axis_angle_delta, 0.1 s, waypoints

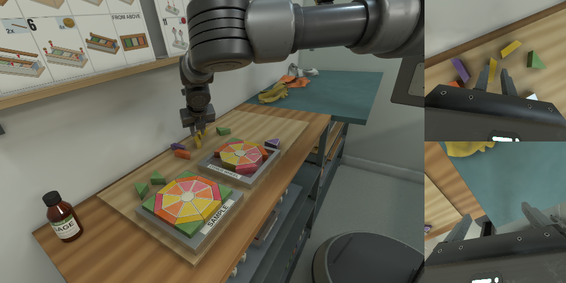R 546 -252 274, 0 0 -100, 0 -100 0, 110. L 617 429 69, 47 -21 -86, -40 -92 0, 25. Base. Camera -9 827 420, 71 -52 -47, -63 -77 -10

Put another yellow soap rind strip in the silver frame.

right position: 0.0 0.0 0.0
left position: 0.6 0.3 -0.3; rotation: 0.28 -0.82 0.50 0.2
base: 0.0 0.0 0.0
